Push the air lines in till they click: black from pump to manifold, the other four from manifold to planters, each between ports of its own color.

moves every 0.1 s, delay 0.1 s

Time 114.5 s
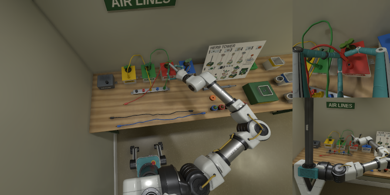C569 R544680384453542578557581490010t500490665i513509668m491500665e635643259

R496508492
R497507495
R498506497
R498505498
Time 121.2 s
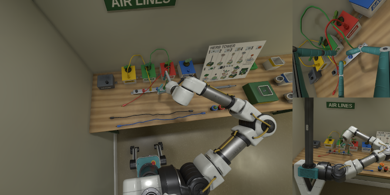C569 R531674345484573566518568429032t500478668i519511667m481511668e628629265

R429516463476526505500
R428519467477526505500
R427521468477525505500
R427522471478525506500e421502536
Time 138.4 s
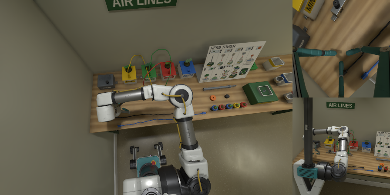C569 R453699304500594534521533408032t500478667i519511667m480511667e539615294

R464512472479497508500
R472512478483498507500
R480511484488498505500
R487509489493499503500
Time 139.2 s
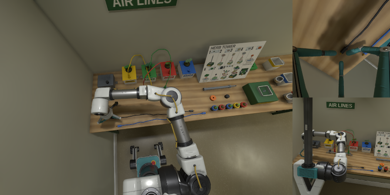C569 R436706290488599503523506403032t500478667i519511667m480511667e533630297

hold
hold
R500505498
R502511497
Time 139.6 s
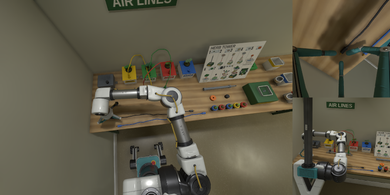C569 R436706290488599503523506403032t500478667i519511667m480511667e533630298

R503520495
R504525494499499500500
R504525494
R503521496
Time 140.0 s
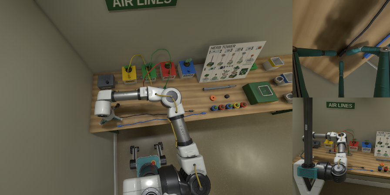C569 R437711289488599503523506403032t500478667i519511667m480511667e534633298

R501515497
R500510498
hold
hold
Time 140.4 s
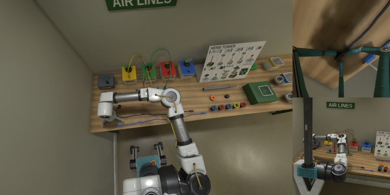C569 R438718288488599502524505403032t500478667i519511666m480511667e534636299

hold
Rt500503500i499499502m502499500
Rt500505500i497498502m504498500
Rt500505500m504498500
R498502500t500505500i497498501m504498500
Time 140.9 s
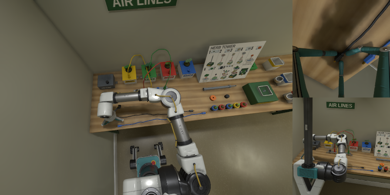C569 R438718288488599502524505403029t500480667i518511666m481511667e534636299

Rt500505500i497498501m504497500
Rt500501500i501500501m504497500
Rt500503498i498499500m503498498
Rt500507496i493496498m507495496
Rt500511494i489494495m511493493
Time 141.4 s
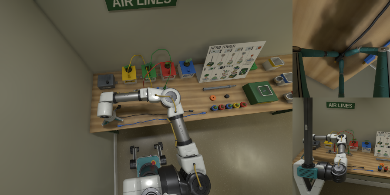C569 R438718288488599502524505403020t500485667i515509666m486509667e534636299

R499501499i490494496
hold
Rt500510495
hold
hold
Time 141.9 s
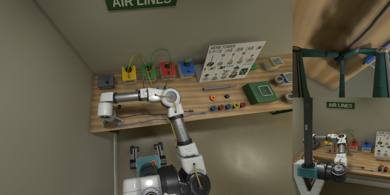C569 R438718288487599502524505403014t500486666i511508665m491509664e534637299

R499500499
R499498499
R499495499
R499488500
R499480501
R498469503502498499500
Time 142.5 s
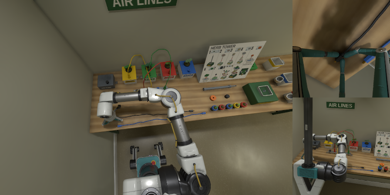C569 R438716288488599502524505403013t500486666i510508665m492509665e534636299

R498461507504495497500
R496455512507491494500
R495454517510486491500
R494457523514481488500
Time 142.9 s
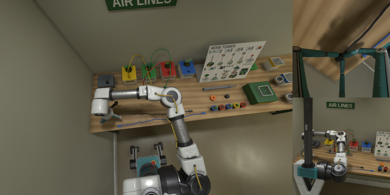C569 R437704292491599507531509405013t500486666i510508665m492509665e533629297

R494462527517477487500
R493467531519475486500
R493471534519475485500
R491475538520474484500
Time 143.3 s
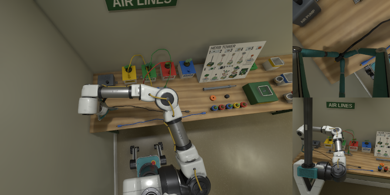C569 R436691302502597524556519419013t500486666i510508665m492509665e525618292

R491478541520474484500
R491481543520474485500
R491484545520474485500
R490487546520474485500
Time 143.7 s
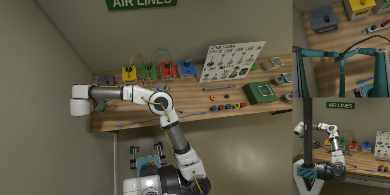C569 R434685316508590544578522441013t500486666i510508665m492509665e518611286

R490489546520474485500
R490491545520473485500
R491494545520473485500
R491496544520473485500
